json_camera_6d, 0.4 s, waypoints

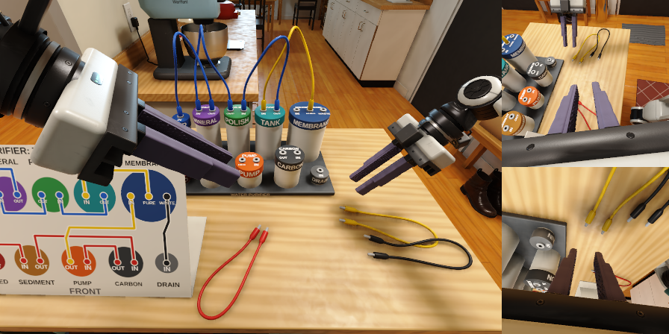R 255 37 546, -58 61 54, 3 68 -73, 31. L -35 0 290, 68 35 65, 33 65 -69, 24. Base. Head 0 43. Camera 509, 0 -73 -68
{"right": {"position": [0.255, 0.037, 0.546], "rotation": [0.815, 0.408, 0.412, 0.029, 0.681, -0.732], "gripper": 0.031}, "left": {"position": [-0.035, 0.000, 0.290], "rotation": [0.661, -0.677, -0.323, 0.326, 0.647, -0.689], "gripper": 0.024}, "base": [0.000, 0.000, 0.000], "head": [0.001, 0.751]}

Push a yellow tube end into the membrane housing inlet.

{"right": {"position": [0.268, 0.072, 0.574], "rotation": [0.649, 0.666, 0.368, -0.271, 0.655, -0.705], "gripper": 0.031}, "left": {"position": [-0.035, -0.001, 0.291], "rotation": [0.661, -0.677, -0.323, 0.325, 0.646, -0.690], "gripper": 0.024}, "base": [0.000, 0.000, 0.000], "head": [0.001, 0.751]}
